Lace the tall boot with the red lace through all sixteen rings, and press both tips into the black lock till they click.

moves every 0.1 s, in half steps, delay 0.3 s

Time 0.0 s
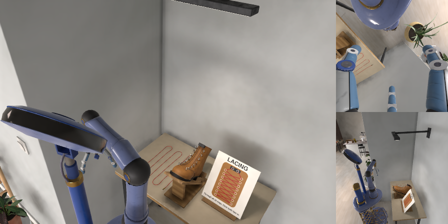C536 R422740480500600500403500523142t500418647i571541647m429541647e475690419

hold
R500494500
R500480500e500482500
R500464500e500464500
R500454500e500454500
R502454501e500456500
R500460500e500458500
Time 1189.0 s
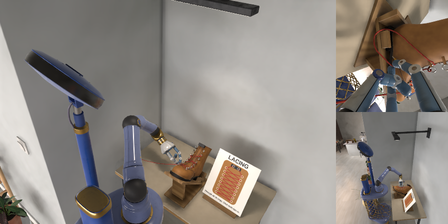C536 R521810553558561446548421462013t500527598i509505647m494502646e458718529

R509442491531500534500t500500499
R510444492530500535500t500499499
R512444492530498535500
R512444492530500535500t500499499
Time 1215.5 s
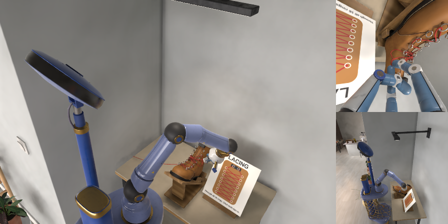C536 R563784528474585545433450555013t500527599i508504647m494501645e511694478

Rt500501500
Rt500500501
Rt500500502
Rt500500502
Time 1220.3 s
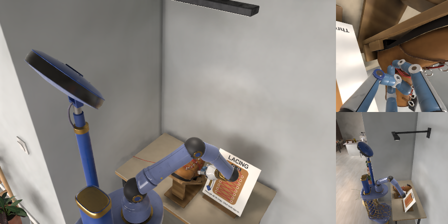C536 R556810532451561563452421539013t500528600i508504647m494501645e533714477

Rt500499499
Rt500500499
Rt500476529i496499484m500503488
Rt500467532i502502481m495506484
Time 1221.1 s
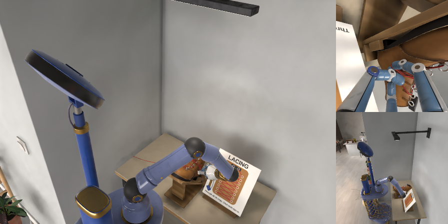C536 R556810532451561563452421539000t500505623i509504633m491503633e533714477

Rt500497500i498499507m502498506
R503498497i497498505m503497504
R505494494
R506492492
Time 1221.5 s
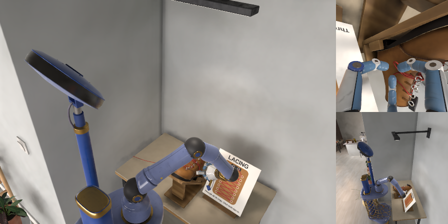C536 R556810532451561563452421539023t500482633i517510631m482511631e533714477

R509488489
R511486485
R510486487
hold
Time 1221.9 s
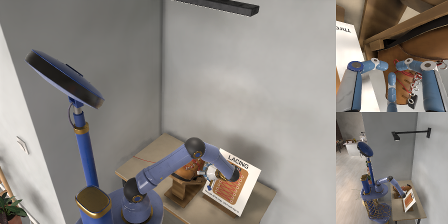C536 R557809531451561563452421539020t500482632i515509633m484509632e533714476

R501498498
hold
hold
hold
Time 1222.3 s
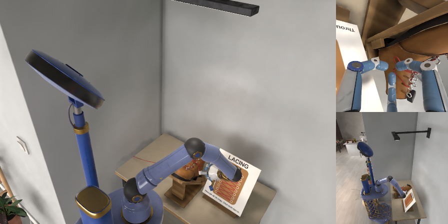C536 R559807529451561563452421539020t500482632i515509633m484509632e532713475

hold
hold
hold
hold
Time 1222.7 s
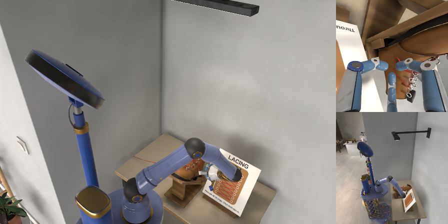C536 R559807529451561563452421539020t500482632i515509633m484509632e532713475

hold
hold
hold
hold
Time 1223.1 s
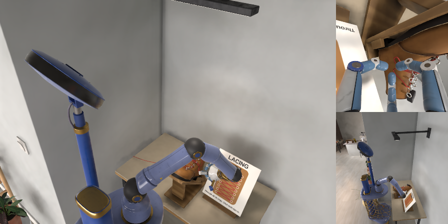C536 R559807529451561563452421539020t500482632i515509633m484509632e532713475

hold
hold
hold
hold
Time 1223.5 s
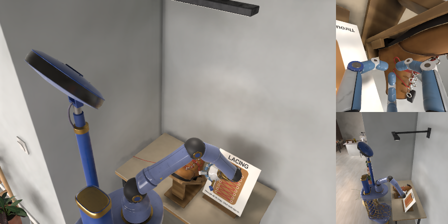C536 R559807529451561563452421539020t500482632i515509633m484509632e532713475

hold
hold
hold
hold
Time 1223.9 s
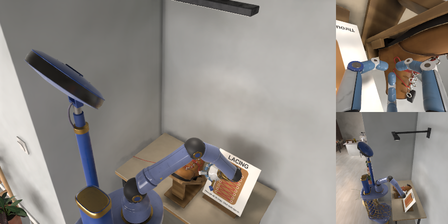C536 R559807529451561563452421539020t500482632i515509633m484509632e532713475

hold
hold
hold
hold
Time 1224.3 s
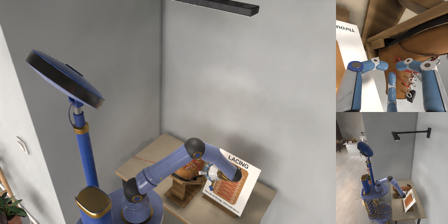C536 R559807529451561563452421539020t500482632i515509633m484509632e532713475

hold
hold
hold
hold
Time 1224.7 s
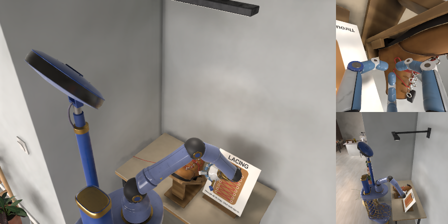C536 R559807529451561563452421539020t500482632i515509633m484509632e532713475

hold
hold
hold
hold
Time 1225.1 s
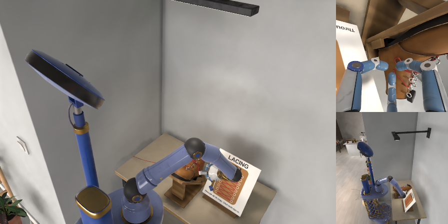C536 R559807529451561563452421539020t500482632i515509633m484509632e532713475

hold
hold
hold
hold
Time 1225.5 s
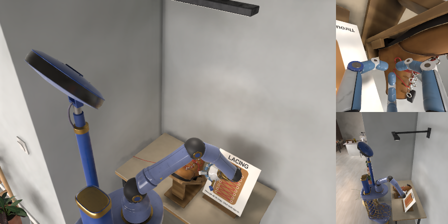C536 R559807529451561563452421539020t500482632i515509633m484509632e532713475

hold
hold
hold
R495474502492498490500
